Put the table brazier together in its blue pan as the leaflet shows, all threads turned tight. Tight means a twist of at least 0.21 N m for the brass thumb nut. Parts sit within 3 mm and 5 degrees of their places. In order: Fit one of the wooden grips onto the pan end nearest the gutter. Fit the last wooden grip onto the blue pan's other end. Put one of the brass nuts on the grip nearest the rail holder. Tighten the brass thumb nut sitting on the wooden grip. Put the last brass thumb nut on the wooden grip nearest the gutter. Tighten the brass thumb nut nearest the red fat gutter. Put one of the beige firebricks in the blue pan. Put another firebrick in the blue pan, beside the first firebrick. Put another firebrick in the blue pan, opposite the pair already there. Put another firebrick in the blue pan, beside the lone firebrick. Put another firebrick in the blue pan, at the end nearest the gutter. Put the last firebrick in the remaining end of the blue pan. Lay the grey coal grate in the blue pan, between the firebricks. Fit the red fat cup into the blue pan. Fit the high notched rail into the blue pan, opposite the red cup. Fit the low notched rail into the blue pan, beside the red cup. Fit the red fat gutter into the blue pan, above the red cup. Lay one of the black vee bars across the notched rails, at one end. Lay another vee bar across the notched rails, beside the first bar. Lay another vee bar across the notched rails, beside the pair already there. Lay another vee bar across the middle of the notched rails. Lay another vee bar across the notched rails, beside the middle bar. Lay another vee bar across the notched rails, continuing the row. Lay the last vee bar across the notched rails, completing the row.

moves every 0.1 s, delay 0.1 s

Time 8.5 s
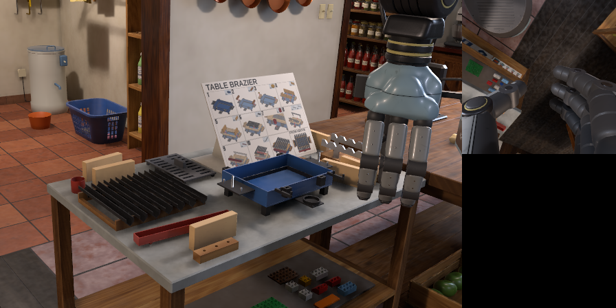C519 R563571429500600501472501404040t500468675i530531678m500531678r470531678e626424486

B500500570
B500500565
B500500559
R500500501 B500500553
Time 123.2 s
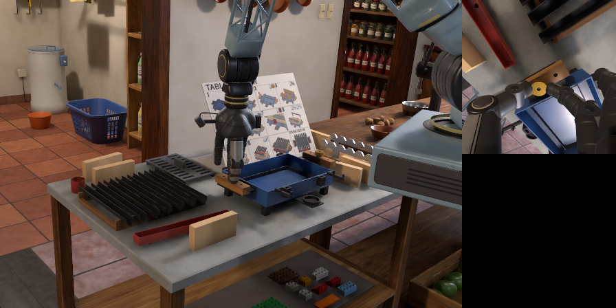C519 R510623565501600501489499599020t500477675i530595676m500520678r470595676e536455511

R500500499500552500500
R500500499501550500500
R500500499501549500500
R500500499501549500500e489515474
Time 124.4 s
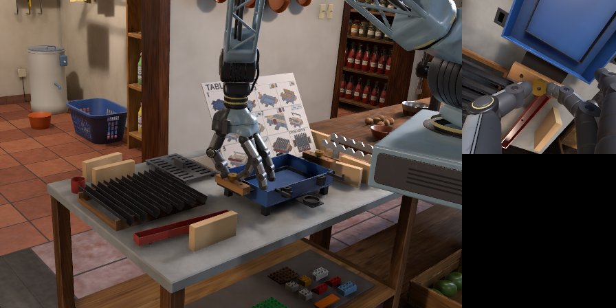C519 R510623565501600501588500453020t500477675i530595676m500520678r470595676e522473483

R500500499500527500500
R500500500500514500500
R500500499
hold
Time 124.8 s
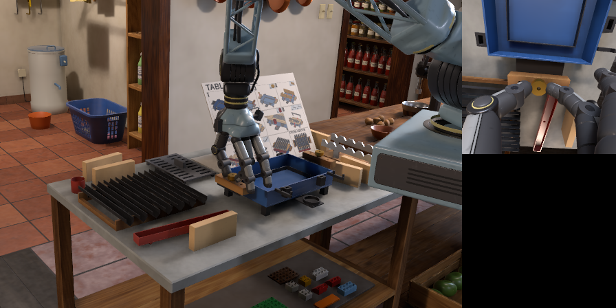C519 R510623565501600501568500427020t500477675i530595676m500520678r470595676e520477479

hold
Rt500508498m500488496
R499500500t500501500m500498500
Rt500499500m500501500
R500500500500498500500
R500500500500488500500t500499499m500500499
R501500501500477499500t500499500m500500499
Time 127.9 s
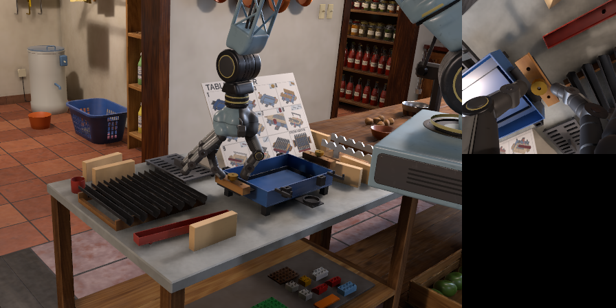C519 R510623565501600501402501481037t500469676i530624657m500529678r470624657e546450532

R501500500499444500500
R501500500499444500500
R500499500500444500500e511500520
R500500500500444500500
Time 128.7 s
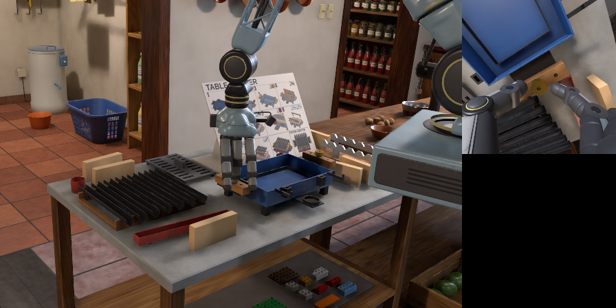C519 R511623566501600501521500402037t500469676i530624657m500529678r470624657e557450551

R500500499500458500500
R501500500500472500500
R500500500499486500500
hold
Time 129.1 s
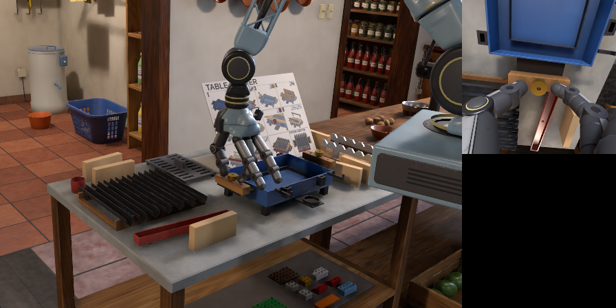C519 R511623566501600501571500429037t500469676i530624657m500529678r470624657e560451557

hold
hold
Rt500503500m500497500
Rt500506500m500494500
R501500501t500509500m500490500
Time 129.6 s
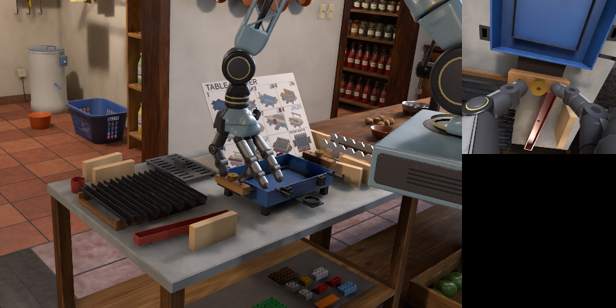C519 R511624565501600500576499435036t500469676i530624657m500529678r470624657e561451558

Rt500505500m500495500
Rt500505500m500495500
Rt500505498i500499502m500491497
Rt500513495i500496504m500479491r500496504
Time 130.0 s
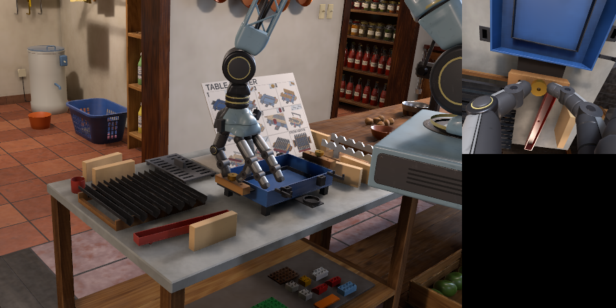C519 R511624566501600500576499434023t500475676i530624657m500522679r470624657e561451559

Rt500519492i500493506m500471486r500492507
Rt500517493i500493506m500474488r500491507
R500499500t500517494i500492506m500474489r500492506
Ri500492506r500492506
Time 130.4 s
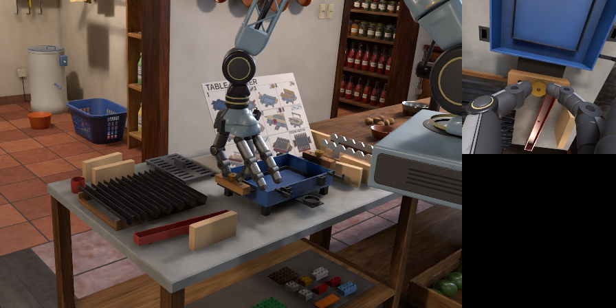C519 R511624566501600500575499434020t500477675i530618663m500520677r470616664e561451559

Ri500492506r500492505
R500499500500504500500i500492505r500492505
R500499500501514500500i500492505r500493504
R500499500501528500500i500492505r500492504
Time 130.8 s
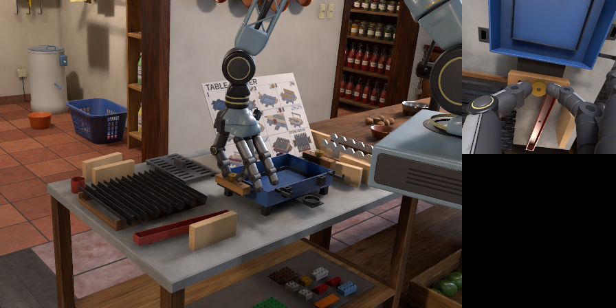C519 R511624566501600500574499433020t500477675i530610669m500520677r470608670e561451558

R500499500501542500500i500492505r500492504
R500499500500552501500
R500499500500556501500t500516494i500497502m500475490r500494503
R500499500500557500500
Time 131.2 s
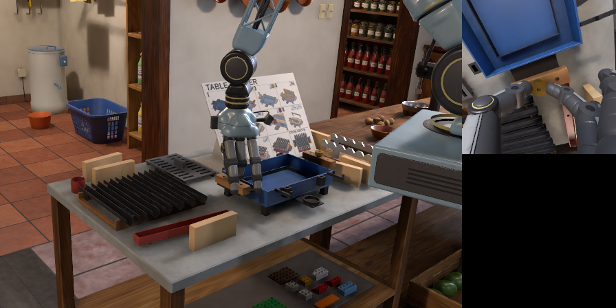C519 R511624566501600500520500402020t500477675i530600675m500520678r470599674e557450552

R500500500501557500500
R500500500501556500500t500515494i500501499m500476490r500498501
R500499500501556500500e486500473
R499500500500556500500t500514495m500477491
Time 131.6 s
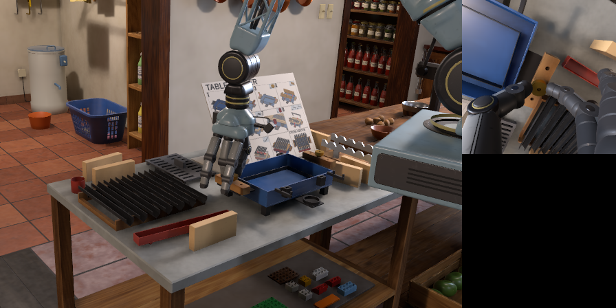C519 R511624565501600500444501417020t500477675i530600675m500521678r470595676e552449543

R500500500501556500500i500499500
R500499501501556500500i500497501
R500500500501556500500
R500500501501557500500i500496501e486504472
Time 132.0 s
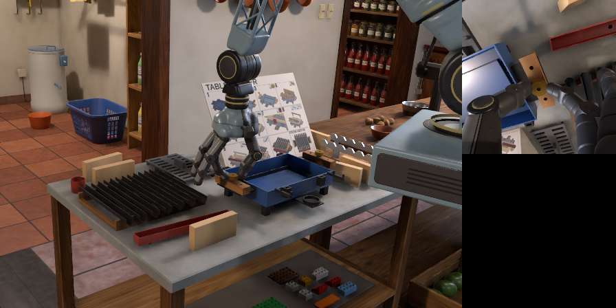C519 R510624565501600500402501482020t500477675i530598675m500520678r470595676e547450534

R500500501501557500500
R500500500501556500500
R500500500501556500500
R501500501501556500500t500514495i500499501m500479492
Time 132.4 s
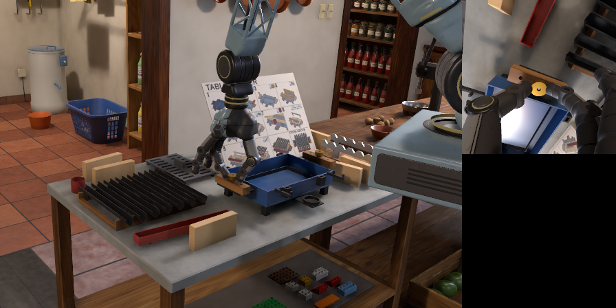C519 R510624565501600501419500558020t500477675i530595676m500520678r470595676e542452524

R501500500501556500500e486509471
R501500500501556501500
R500500500501555501500t500513495e486511470
R501500500501554500500
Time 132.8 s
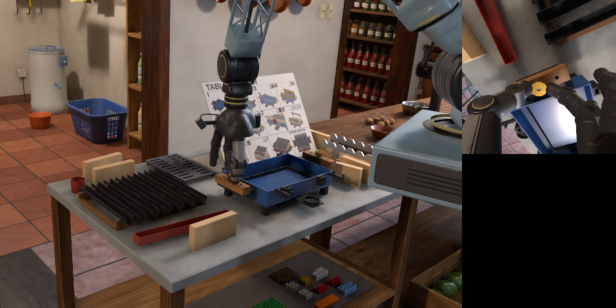C519 R510624565501600501485499599020t500477675i530594676m500520678r470595676e536455513

R500500500501552500500
R500500500501551500500
R501500500501550501500
R500500499501550500500e488515474
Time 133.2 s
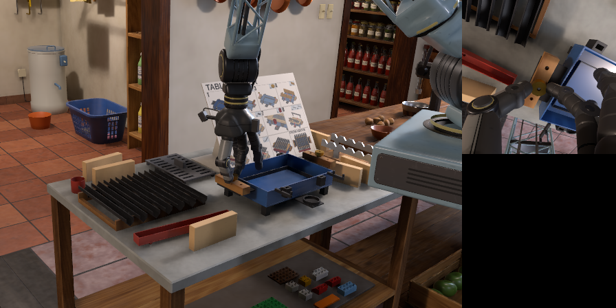C519 R510624565501600501555499583020t500477675i530594677m500521678r470595676e530460502

R500500499501549500500
R500500499501549500500e489517474
R500500499501549501500
R500500499501548501500e491517478
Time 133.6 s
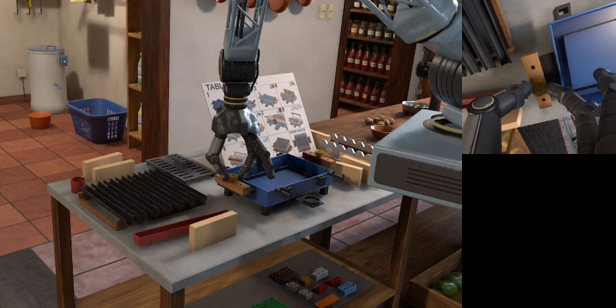C519 R510624565501600501593498537020t500477675i530594677m500521678r470595676e526466492

R500500499500547501500
R500500499500547500500
R500500499501547500500e492517481
R500500499501542500500
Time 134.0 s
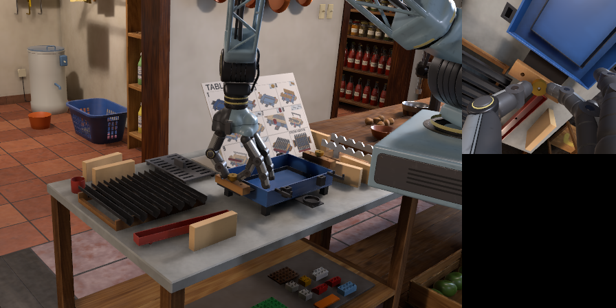C519 R510624565501600500593499463020t500477675i530594677m500521678r470595676e522472485

R500500499501535500500
R500500501500524500500e496509492
hold
R500500500
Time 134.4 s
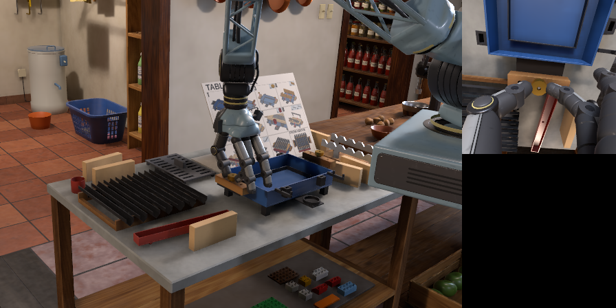C519 R509624565501600500569499427020t500477675i530594677m500521678r470595676e520477479

hold
hold
Rt500509497m500485495
R501500501t500503499m500495499
Rt500499500m500501500
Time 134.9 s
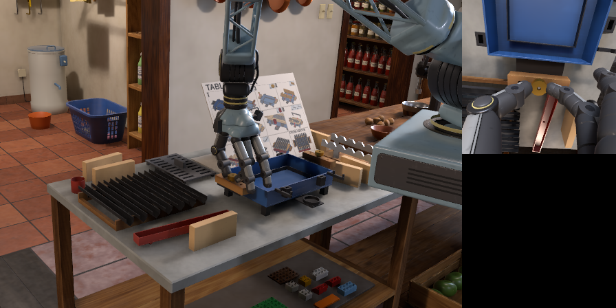C519 R509624565501600500569499427020t500477675i530594677m500521678r470595676e519478479

R501500500500499500500
R501499500500491500500t500499500m500501500
R500499500500480500500t500499500
R500499501500468500500t500497500m500503500e505490510
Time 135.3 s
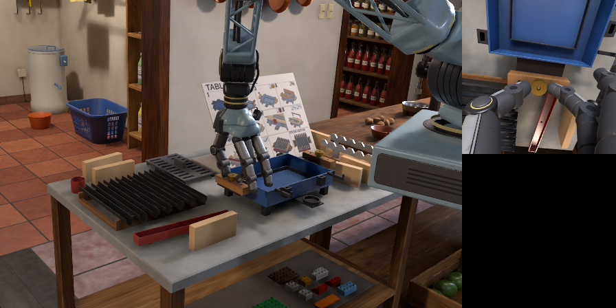C519 R510623565501600501575499433024t500475676i530594677m500522678r470595676e520477480

R500499501499460500500t500493500i500511494m500506500r500511494
R500499500499455500500t500494500i500519489m500507499r500517491
R500499500499453500500t500497500i500521488m500504500r500520488e508484517
R501499500499452500500i500519487r500516489
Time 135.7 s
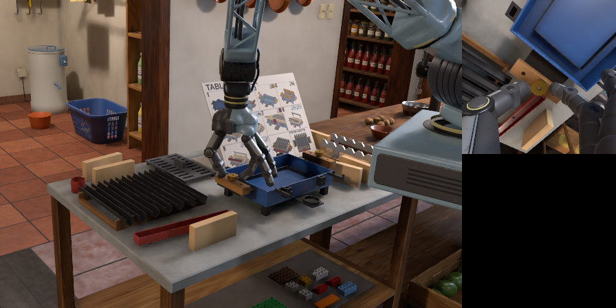C519 R510623565501600501599499484036t500469676i530607670m500528678r470607670e523471485

R501500499499452499500i500512491r500513490
R500499501500452499500i500508493r500509492
R500500501500451500500i500505496r500506495e509485521
R500500500499450500500
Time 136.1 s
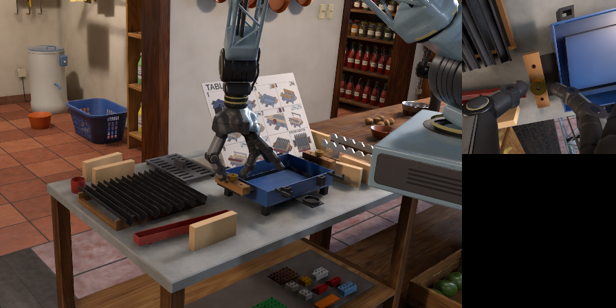C519 R510623565501600501591498542037t500469676i530621659m500529678r470621660e526465493

R501501500499450500500
R500500501499456500500
R500500500499466500500
R500500500500479499500e504497507
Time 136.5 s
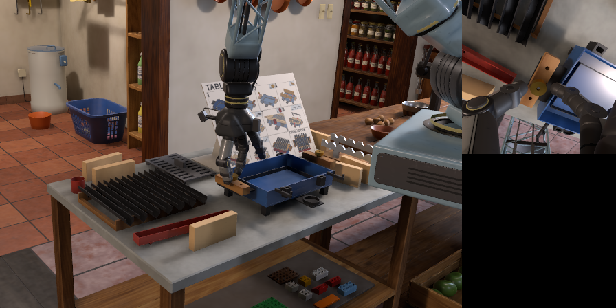C519 R510623566501600501538499592037t500469676i530625657m500529678r470624657e531459503

R500500499500491500500
hold
hold
hold
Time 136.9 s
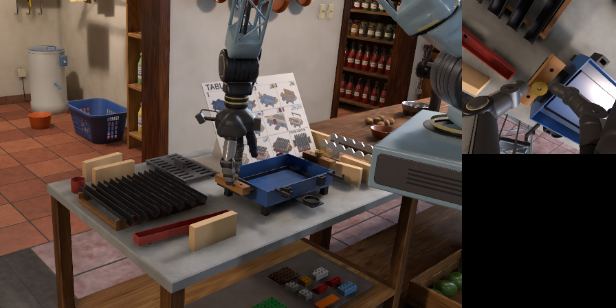C519 R510623565501600501526499597037t500469676i530624657m500529678r470624657e532458505

R501501501t500502500m500497500
R501502501t500505500m500494500
Rt500509500m500491500
Rt500510500m500494500
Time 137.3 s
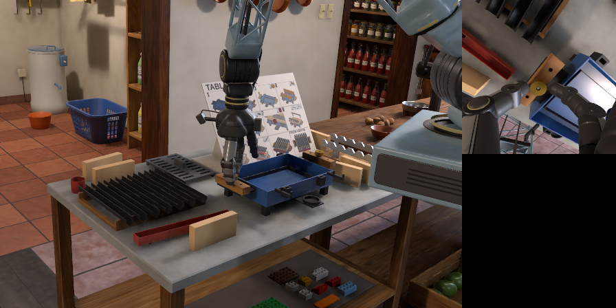C519 R510624566501600501526499597031t500472676i530624657m500526678r470624657e532458505

Rt500499500m500494500
Rt500504498m500493497
Rt500512495i500495504m500479491r500495505
R500500500500501500500t500522491i500493506m500469485r500493506
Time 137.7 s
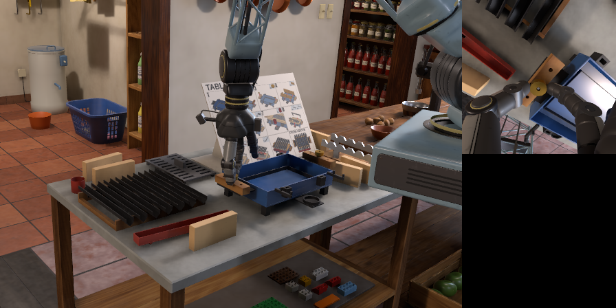C519 R510624566501600501526499597024t500474676i530624657m500521678r470624657e532458506

R500499500500509500500t500524491i500493506m500467484r500493506
R500499500500519500500t500523491i500492506r500492506
R500499501500530500500i500492506m500467484r500492506e491509482
R500499501501539500500i500492506r500492506
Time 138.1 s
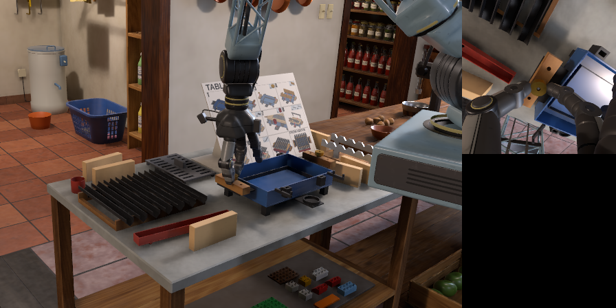C519 R510624565501600501538499593021t500476675i530617664m500520678r470617664e531459504

R500499501501544500500i500492505r500492505
R499499501501544501500i500492505r500492505
R499500501501540501500i500493504
R500499501501535500500i500493504r500493504
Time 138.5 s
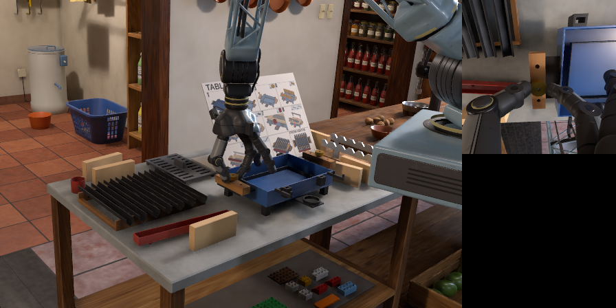C519 R510624566501600501585499552019t500477675i530606671m500519677r470606671e527464496

R500499500500528500500e493511485
R500500501500521500500i500495502
R501500500500514500500
R500499500500509500500i500497501r500498501
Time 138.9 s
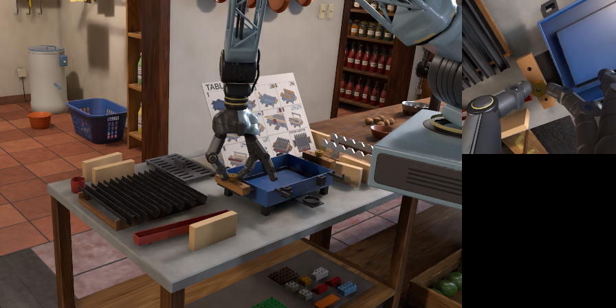C519 R510624566501600500598499519020t500477675i530599675m500519677r470600674e524468490

R500500500500506500500i500496502
R500500499500504500500
R500500499500503500500
R501500500
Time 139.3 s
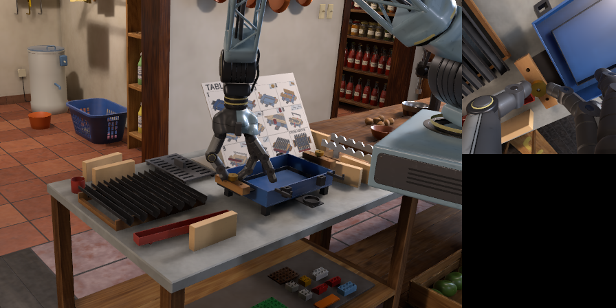C519 R510624566501600501599499512020t500477675i530595676m500520678r470599675e524469489

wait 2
Rt500511496m500483493
Rt500501500m500499500
Rt500499500m500501500
hold
Rt500500499m500500499
